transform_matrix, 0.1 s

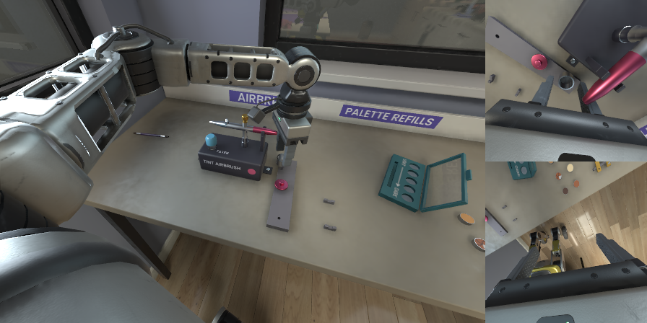R 334 -282 315, 0 0 -100, 0 -100 0, 110. L 482 145 69, 1 -1 -100, 77 64 0, 48. Base. Head 31 45. Camera 110 42 406, 61 37 -70, 52 -86 0
right matrix: 1.000 -0.002 0.001 0.334 -0.002 -1.000 0.001 -0.282 0.001 -0.001 -1.000 0.315; gripper: 0.110
left matrix: -0.639 0.769 0.006 0.482 0.769 0.639 -0.006 0.145 -0.009 0.000 -1.000 0.069; gripper: 0.048
base: 0.000 0.000 0.000
head: 0.544 0.777

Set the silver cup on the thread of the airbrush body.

right matrix: 1.000 -0.002 0.001 0.334 -0.002 -1.000 0.001 -0.281 0.001 -0.001 -1.000 0.315
left matrix: -0.639 0.769 0.003 0.482 0.769 0.639 -0.002 0.145 -0.003 0.001 -1.000 0.060
